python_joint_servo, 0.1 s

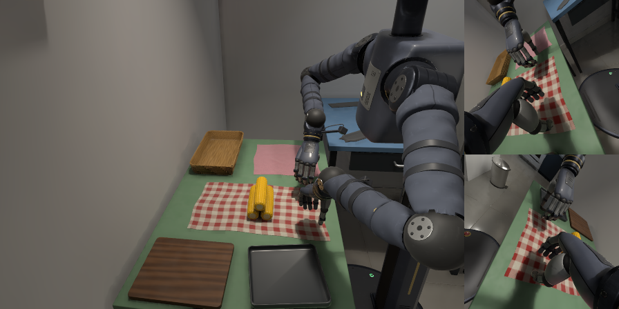R joints 51 50 -103 134 27 -45 23, 258 -59 70, 1 0 -100, 24 97 0, 39, tips 15 20 124, 21 74 125, 4 74 125, -12 75 122, -27 77 109. L joints 15 66 -66 136 44 -41 -11, 250 135 68, 2 -2 -100, -23 97 -2, 54, tips 15 -12 124, 21 -81 125, 4 -81 125, -13 -82 121, -27 -84 109. Torso joints 800. Camera 366 936 711, 15 -87 -48, -99 -15 -5
right.servo_j([0.893, 0.876, -1.798, 2.347, 0.477, -0.779, 0.393])
right.gripper.move(0.039)
right.move_thumb(0.015, 0.020, 0.124)
right.move_index(0.021, 0.074, 0.125)
right.move_middle(0.004, 0.074, 0.125)
right.move_ring(-0.012, 0.075, 0.122)
right.move_little(-0.027, 0.077, 0.109)
left.servo_j([0.264, 1.157, -1.145, 2.382, 0.762, -0.709, -0.187])
left.gripper.move(0.054)
left.move_thumb(0.015, -0.012, 0.124)
left.move_index(0.021, -0.081, 0.125)
left.move_middle(0.004, -0.081, 0.125)
left.move_ring(-0.013, -0.082, 0.121)
left.move_little(-0.027, -0.084, 0.109)
torso.move(0.800)

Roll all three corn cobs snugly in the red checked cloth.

right.servo_j([0.880, 0.860, -1.860, 2.357, 0.477, -0.751, 0.299])
right.gripper.move(0.040)
right.move_thumb(0.015, 0.019, 0.124)
left.servo_j([0.299, 1.198, -1.210, 2.370, 0.885, -0.685, -0.379])
left.move_thumb(0.015, -0.013, 0.124)
left.move_middle(0.004, -0.080, 0.125)
left.move_ring(-0.013, -0.081, 0.121)
left.move_little(-0.027, -0.083, 0.109)
